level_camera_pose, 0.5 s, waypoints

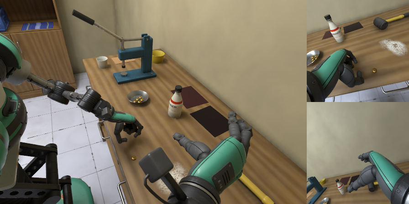R 118 267 255, -3 32 95, 92 -36 15, 96, tips 15 -12 123, 21 106 124, 4 106 125, -13 107 122, -28 104 102. L -58 566 462, 21 92 -34, -83 -1 -55, 16, tips 17 -25 106, 17 -69 108, 6 -44 74, -10 -40 66, -21 -39 59. Camera 1454, 3 63 78, 100 -5 0
R530567314497532595592464515096t500500500i500500500m500500500r500500500l500500500 L485641366521592466417499445016t500500500i500500500m500500500r500500500l500500500

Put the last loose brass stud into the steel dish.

L487646356521591465414500449016r500500499
